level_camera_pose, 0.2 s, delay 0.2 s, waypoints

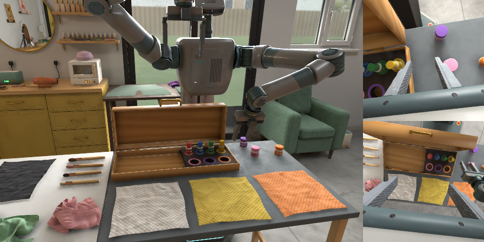R 9 89 984, 0 100 0, 99 0 16, 128. L 297 494 1075, -8 91 42, 99 1 17, 58. Base. Camera 600, 0 36 93, 100 -1 0
R502522496500600500599500516128 L574624519492591542599501517058 B500500500

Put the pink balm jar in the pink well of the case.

L592631520493591542599500516058
